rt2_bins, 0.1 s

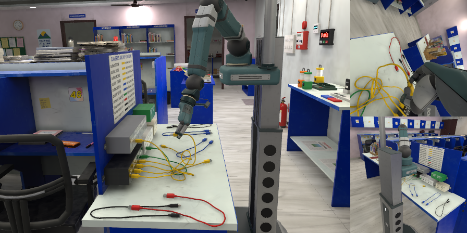R 344 471 182, 41 -7 -91, -2 100 -8, 2, tips 19 36 105, 18 60 108, 6 46 62. Base. Camera 232 1577 546, 10 -96 -24, -99 -10 -3

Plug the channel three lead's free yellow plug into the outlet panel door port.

0 109 133 121 136 120 142 255 128 130 127 128 127 127 128 128 128 128 128 128
